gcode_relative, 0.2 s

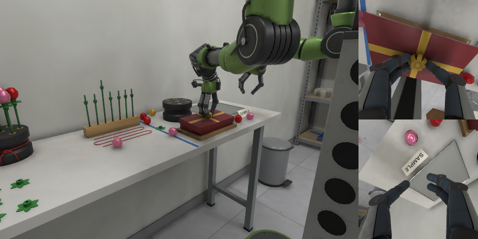R 418 -230 127, 26 5 -97, 52 83 18, 35, tips 0 -26 145, 12 25 147, -12 26 146. L 386 66 72, -1 4 -100, 26 -96 -4, 28, tips 0 23 145, 12 -23 146, -12 -22 146. Base. Camera -254 691 334, 76 -56 -31, -60 -80 -1

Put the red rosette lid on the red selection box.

T1 G91 G1 X0.0 Y0.0 Z0.0 A0.0 B0.0 C0.0 S34.5
T2 G91 G1 X0.0 Y0.0 Z-3.1 A0.0 B0.0 C0.0 S13.3
